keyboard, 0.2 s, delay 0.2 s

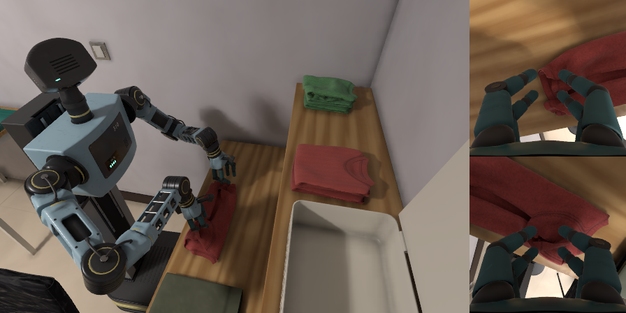R -167 843 567, 22 97 5, 21 0 -98, 30, tips 19 -23 131, 19 23 131, -19 23 131, -19 -23 131. L -70 849 795, 33 94 -12, -50 7 -86, 29, tips 18 23 131, 19 -23 131, -19 -23 131, -19 23 131. Base. Camera 921, -3 67 74, 100 5 0

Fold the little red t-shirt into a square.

R> d2 s7 q7 L> a2 s1 i2 e7
